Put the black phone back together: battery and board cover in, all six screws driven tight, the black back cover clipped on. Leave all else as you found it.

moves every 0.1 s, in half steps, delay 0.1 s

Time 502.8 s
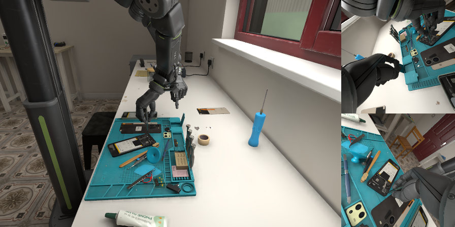C527 R478588412503600503408504462003t512532604i520546605m505547605r492534552l482534547e491485379 L506583447495600499462499592000t528435579i524411604m505467554r492468549l482469546e462491510

R498500500500582500500e481500452
R498500500500582500500
R498500500500584500500
R498502498500584500500
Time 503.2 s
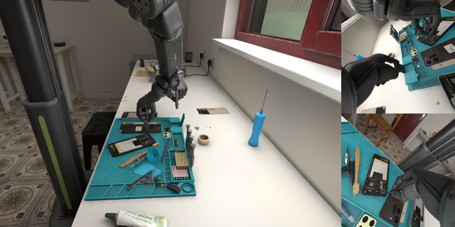C527 R478588412504600501400503506003t512531604i520546605m505547605r492534552l482534547e487485371 L506583446495600499462499592000t528435579i524411604m505467554r492468549l482469546e462491510

R500500498500584500500
R498500498500582500500e472496449
R498500500500582500500
R498500500500582500500
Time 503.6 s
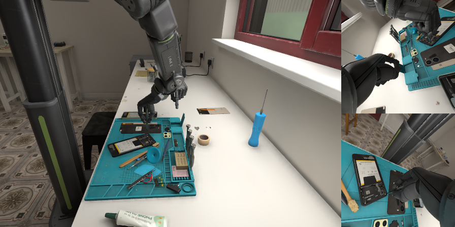C527 R478588412504600499413504549003t512532604i520546605m505547605r492534552l482534547e482484362 L505583446495600499462499592000t528435579i524411604m505467554r492468549l482469546e462491510

R498500500500584500500
R496500499502584500500e468494457
R496500499500584498500
R496500499500582498500
